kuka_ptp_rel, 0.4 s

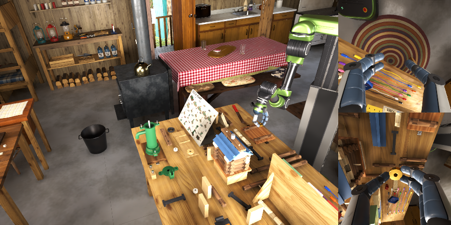R joints 1 13 122 -4 -101 -162, 525 -214 292, -6 15 -99, -95 30 10, 21, tips 0 -19 145, 12 22 147, -12 18 146. L joints 34 7 112 -32 -93 -134, 416 511 201, 0 0 -100, 2 100 0, 46, tips 0 32 145, 12 -31 146, -12 -31 146. Torso joints 719. Base. Camera 1767 257 1190, -58 -61 -54, -69 72 -7

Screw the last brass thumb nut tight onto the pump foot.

R: PTP_REL {A1 11.13, A2 4.76, A3 2.37, A4 -0.37, A5 -3.47, A6 -0.48}
R: GRIP(5.9)
R: SET_thumb({thumb_x 0.0, thumb_y 1.1, thumb_z -0.5})
R: SET_index({index_x 0.0, index_y -1.3, index_z -0.5})
R: SET_middle({middle_x 0.0, middle_y -0.9, middle_z 0.0})
L: GRIP(46.2)
